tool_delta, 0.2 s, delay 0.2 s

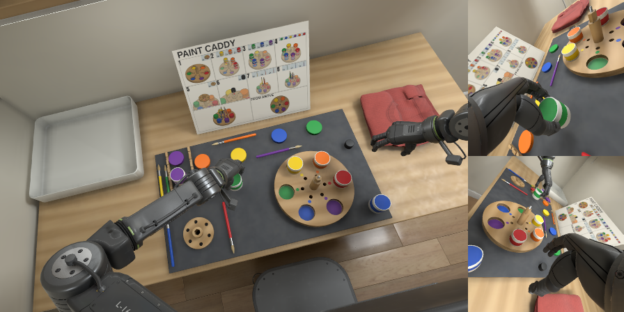R 362 742 322, 0 100 -1, -95 0 30, 62, tips 13 2 105, 20 76 106, 5 77 106, -8 34 56, -18 33 50. L -74 798 270, -1 100 0, -51 0 -86, 41, tips 13 -11 104, 20 -64 105, 5 -65 105, -8 -34 49, -18 -34 44. Base. Camera 894, -8 91 40, 100 9 0

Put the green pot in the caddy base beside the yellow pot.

R500500500500500500501t500500500i500500500m500500500r500500499l499500499 L601459489501500509486t501481497i499511498m500508498r500499499l500499499 B500500500
